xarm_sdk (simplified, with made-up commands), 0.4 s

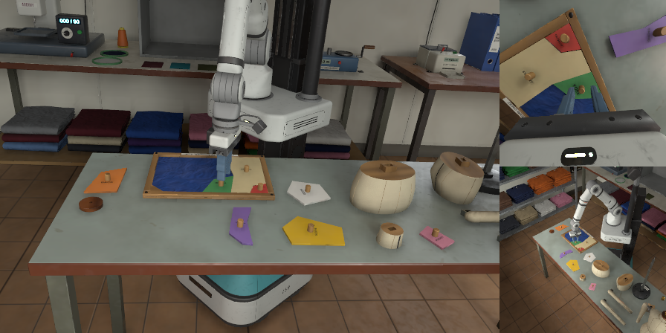R 410 263 794, 0 0 -100, 87 49 0, 30. Base. Camera 1059 948 1294, -66 -60 -45, -70 71 7
arm.set_servo_cartesian([410.2, 262.8, 794.4, 180.0, -0.1, 119.1])
arm.set_gripper_position(234)
base.move(0.0, 0.0, 0.0)

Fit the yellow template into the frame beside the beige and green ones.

arm.set_servo_cartesian([399.7, 366.1, 821.2, 180.0, 0.0, 93.7])
